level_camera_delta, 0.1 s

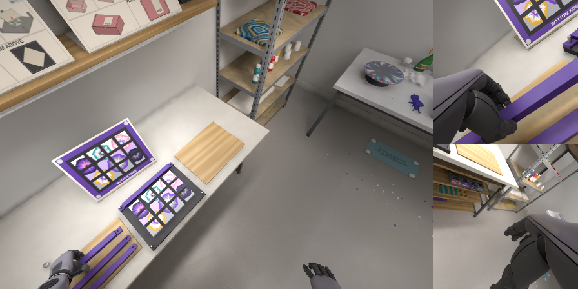R 322 775 -83, 16 99 -3, 3 3 100, 96, tips 15 -12 123, 26 105 124, 5 106 125, -16 106 122, -40 102 103. L -547 877 -7, 0 100 0, 72 0 -69, 18, tips 15 -30 124, 22 -62 125, 5 -63 125, -12 -41 57, -27 -39 52. Base. Camera 956, 0 85 53, 100 0 0

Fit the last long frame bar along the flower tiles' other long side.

R501500500500500500500t500500500r500500500 L535494516500517500485t504470488i499517493m500515493r500499499l500500499 B500500500
